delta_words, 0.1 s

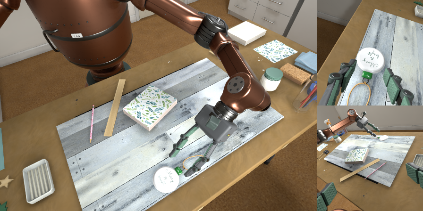R -561 326 482, 86 48 -19, -28 12 -95, 138. L 42 559 245, -59 70 -40, -56 0 83, 61. Camera 626, -4 77 64, 100 6 0

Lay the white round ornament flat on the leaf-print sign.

R right 0 L left 7 down 29 near 4 tipaway 1 cw 3 tipright 1 close 15
